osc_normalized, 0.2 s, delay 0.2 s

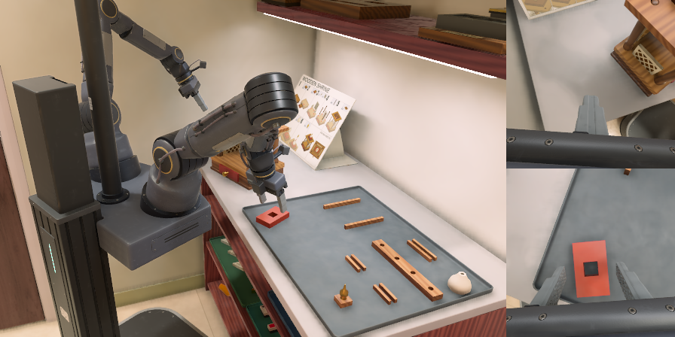R 313 -296 61, 34 0 -94, -1 -100 0, 69. L 528 245 187, 36 -36 -86, -76 -65 -4, 0. Base. Camera -566 -1025 707, 67 61 -42, 68 -73 1

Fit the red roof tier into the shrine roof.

[-0.002, 0.001, -0.065, 0.000, 0.000, 0.000, -0.25, 0.000, 0.000, 0.000, 0.000, 0.000, 0.000, 1.00, 0.000, 0.000, 0.000]
